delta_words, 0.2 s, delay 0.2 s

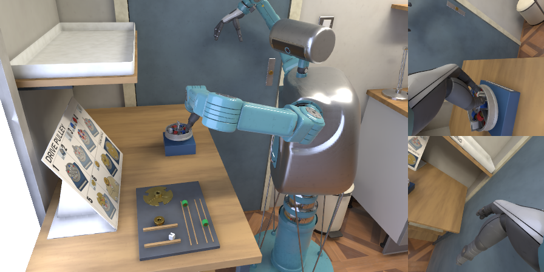R 124 311 1527, 0 100 0, -98 0 21, 96, tips 15 -12 123, 21 106 124, 4 106 125. L -47 585 1130, -38 92 11, -30 -1 -96, 5, tips 15 -32 124, 16 -59 126, 7 -45 63. Base. Camera 694, 1 48 88, 100 -2 0

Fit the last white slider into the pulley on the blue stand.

L right 0 open 5t501503500i499495499m499501509 B500500500
